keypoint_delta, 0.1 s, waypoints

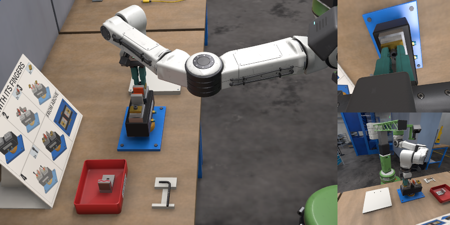R -168 962 1378, 1 100 -1, 99 -1 -13, 12. Base. Camera 1117, -5 62 78, 100 8 0

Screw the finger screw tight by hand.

R500500501519500514479500491 B500500500
